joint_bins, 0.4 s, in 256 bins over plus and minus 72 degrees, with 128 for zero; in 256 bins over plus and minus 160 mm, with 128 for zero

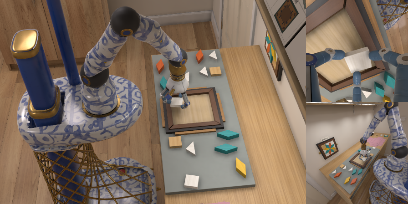R joints 40 27 47 134 -32 33 -89, 378 16 872, -3 4 -100, -51 86 5, 52, tips 0 -35 138, 29 17 136, -29 17 136. Torso joints 529. Base. Camera 283 -1316 2230, 0 70 -71, 100 -6 -7

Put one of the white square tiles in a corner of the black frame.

114 135 128 126 119 127 127 67 128 128 128 129 128 128 128 128 128 128 128 128 128
